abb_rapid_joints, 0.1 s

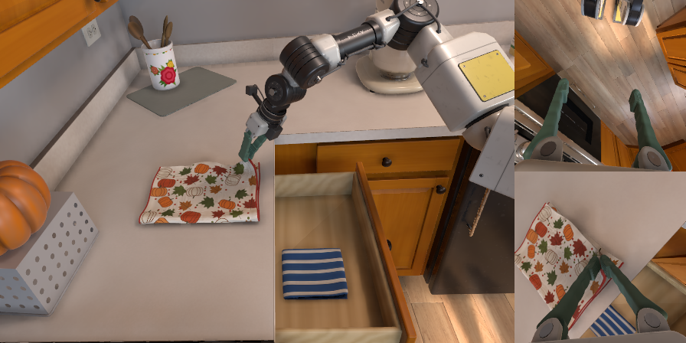R joints 63 128 -35 100 -63 5 -1, 377 -850 973, 19 -47 -86, -98 -6 -19, 1. L joints 163 1 -96 112 -71 29 -155, 433 -19 903, 0 0 -100, 0 100 0, 124. Torso joints 229. Camera 895 -177 1561, -50 -61 -61, -73 68 -8
T_ROB_R: MoveAbsJ [62.9,128.2,-35.4,100.5,-63.4,4.9,-1.3], vmax, fine, tool0;
T_ROB_R: g_MoveTo 1.4;
T_ROB_L: MoveAbsJ [163.2,0.7,-96.3,112.1,-70.6,29.2,-155.4], vmax, fine, tool0;
T_ROB_L: g_MoveTo 124.0;
Set_torso [229.0];

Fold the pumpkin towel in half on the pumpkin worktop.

T_ROB_R: MoveAbsJ [67.5,127.8,-41.0,102.5,-61.6,3.0,-1.0], vmax, fine, tool0;
T_ROB_R: g_MoveTo 0.0;
